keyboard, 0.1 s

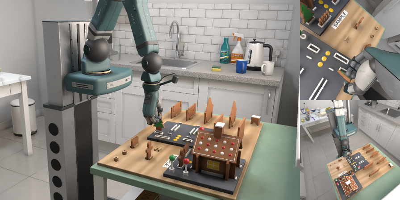R 42 408 1125, 34 80 49, -46 60 -65, 1, tips 8 20 117, 20 35 105, 5 37 103. Base. Camera 489, 1 28 96, 100 -2 0

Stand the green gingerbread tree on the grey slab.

> a1 f3 s2 e1 x1
